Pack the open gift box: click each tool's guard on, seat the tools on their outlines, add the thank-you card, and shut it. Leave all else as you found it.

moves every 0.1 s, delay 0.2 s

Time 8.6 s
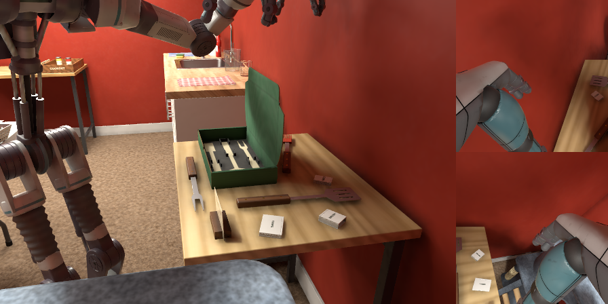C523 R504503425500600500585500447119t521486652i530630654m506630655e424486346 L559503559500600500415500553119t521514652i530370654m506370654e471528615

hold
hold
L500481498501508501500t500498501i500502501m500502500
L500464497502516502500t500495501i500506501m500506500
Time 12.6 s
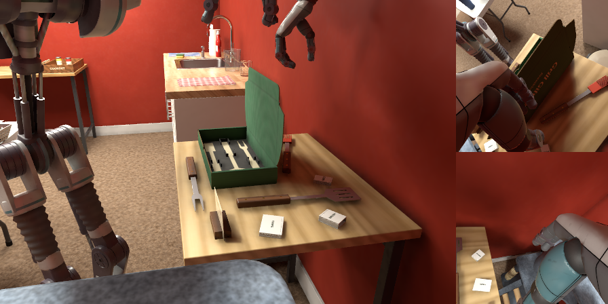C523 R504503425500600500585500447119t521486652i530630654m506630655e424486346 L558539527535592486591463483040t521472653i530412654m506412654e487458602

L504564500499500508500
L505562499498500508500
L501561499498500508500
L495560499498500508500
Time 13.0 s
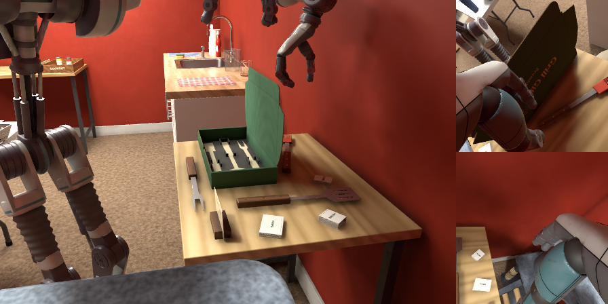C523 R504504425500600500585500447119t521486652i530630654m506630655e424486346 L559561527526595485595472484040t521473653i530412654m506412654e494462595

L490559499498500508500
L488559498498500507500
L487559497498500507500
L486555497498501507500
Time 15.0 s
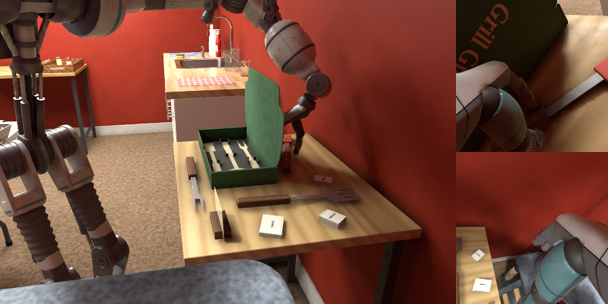C523 R504503425500600500585500447119t521486652i530630654m506630655e424486346 L552621533507598481598490483040t521473653i530412654m506412654e509486576

hold
hold
L501504500t500498500i501500500m500501500
Lt500495500i501503500m500504500
hold
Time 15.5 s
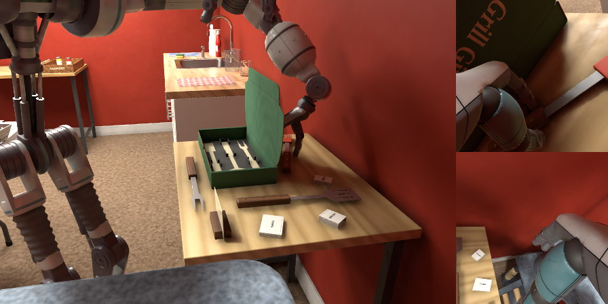C523 R503503425500600500585500447119t521486652i530630654m506630655e424486346 L552622533507598482598490483039t521473653i529413654m506412654e509486575

Lt500496500i500503501m500504500
Lt500496500m500504500
Lt500496500i500504500m500504500
Lt500496500i500505500m500504500
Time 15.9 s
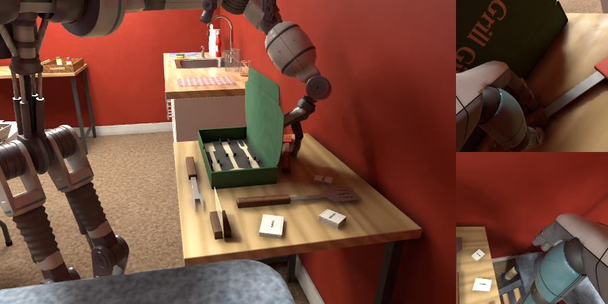C523 R503503425500600500585500447119t521486652i530630654m506630655e424486346 L552621533507598482598490484032t522467653i530414655m506417654e509487575

Lt500501500i500506500m499500500
Lm500499500
Li500506500
Li500507500
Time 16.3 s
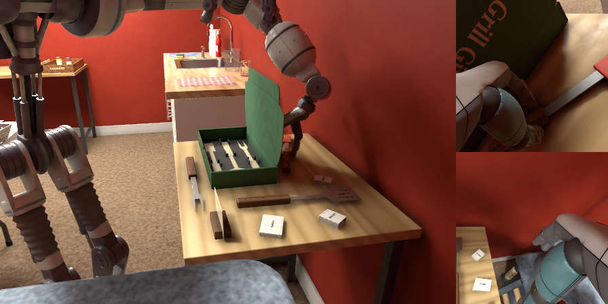C523 R503503425500600500585500447119t521486652i530630654m506630655e424486346 L552621533506598482598490484028t522466653i529417655m506419654e509487575

Li500507500
Lt500499500i500503499
Lt501487497i500509497m500504499
Lt502475493i500515494m500508497
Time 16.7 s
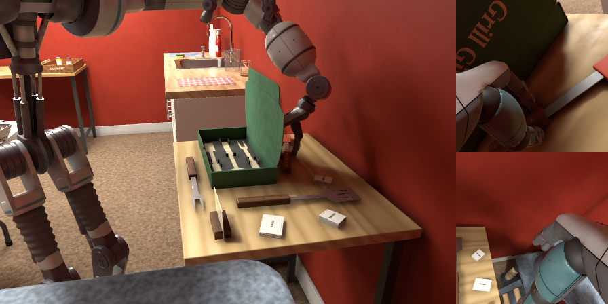C523 R503503425500600500585500447119t521486652i530630654m506630655e424486346 L552621533507598482598490484028t521468653i529421656m506418654e509486575

Lt503468489i500521492m500510496
hold
Li500522493
Lm501509497
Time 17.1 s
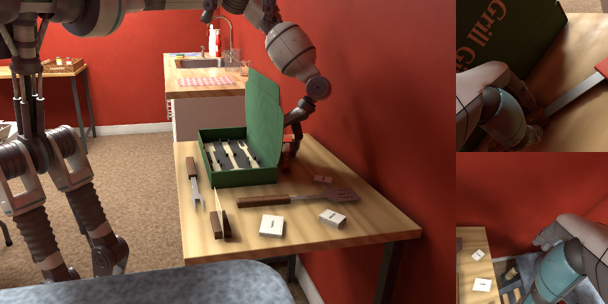C523 R503503425500600500585500447119t521486652i530630654m506630655e424486346 L552622533507598482598490484022t521464653i529421654m506420654e509487575

hold
L501501501
L501497501
L501486500
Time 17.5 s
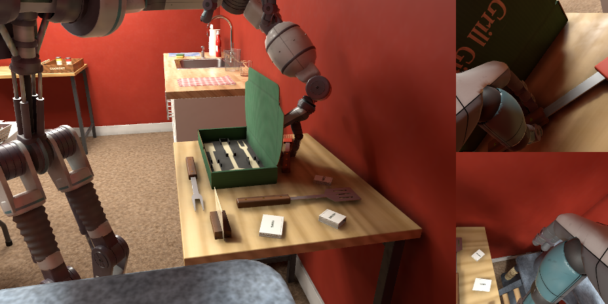C523 R503503425500600500585500447119t521486652i530630654m506630655e424486346 L552622533507598482598490484022t521463653i530421655m506420654e509486576

L500472497t503474492i499520493
L499456491t503479493i499517494m500507497
L498445486500501499500
L503440488501500497500t503475492i500519493m500508497e488471515
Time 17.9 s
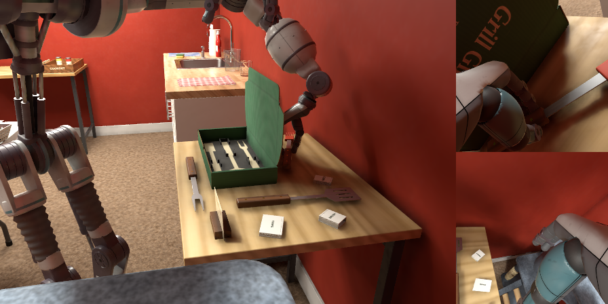C523 R504503425500600500585500447119t521486652i530630654m506630655e424486346 L552614532508598481598489484022t521464653i530421655m507420654e507481580

L508439493501500495500t504472491i500520493m500509497e487471515
L511440498501500494500t504471490i500521492
L511440502502500493500
L508439502502500492500m500509496
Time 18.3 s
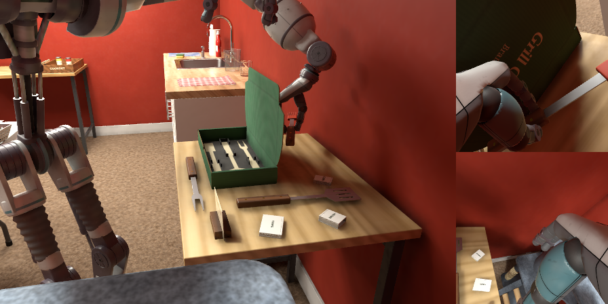C523 R504503425500600500585500447119t521486652i530630654m506630655e424486346 L554589528513597482597483483022t521464653i530422655m506420654e501469587

L504438501502500492500
L498439500502500492500
L494439500502500492500
L492439499502500492500
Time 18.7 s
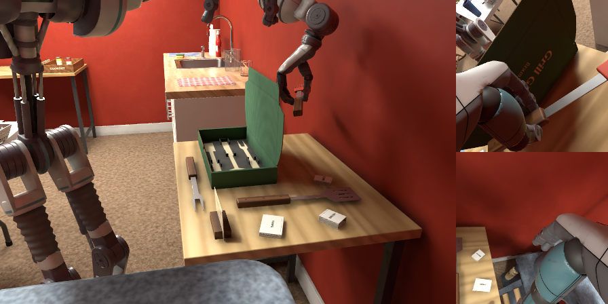C523 R504503425500600500585500447119t521486652i530630654m506630655e424486346 L558564528524596484595473483022t521464653i531422655m506421654e492462597

R500499500500499500500t500501501i500499501m500498500 L488442498501499493500
R501494501500495500500t500505501i500495501m500495500e495488496 L471454491501496496500
R502488501500490500500t500508501i500492501m500492500e490478493 L452469482500493500500
R504487501500486500500t500511501i500491500m500490500e490482493 L441482472500490503500
